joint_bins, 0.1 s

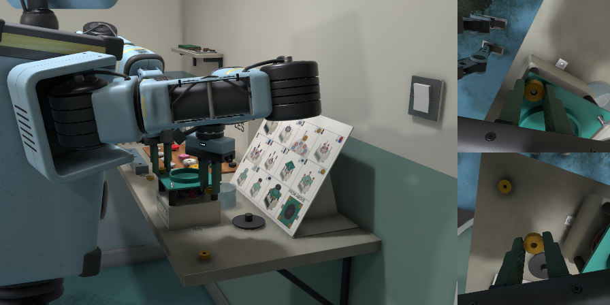R joints 108 35 -103 124 -89 79 -107, 341 -120 141, 0 0 -100, -26 97 0, 24. L joints 116 30 -114 123 94 -69 -1, 339 107 129, 0 0 -100, 100 0 0, 25. Torso joints 509. Base. Camera -271 -1024 529, 57 78 -27, 81 -59 1

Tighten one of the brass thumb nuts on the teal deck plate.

127 128 127 127 128 127 127 42 127 127 127 128 127 128 85 42 129 128 128 128
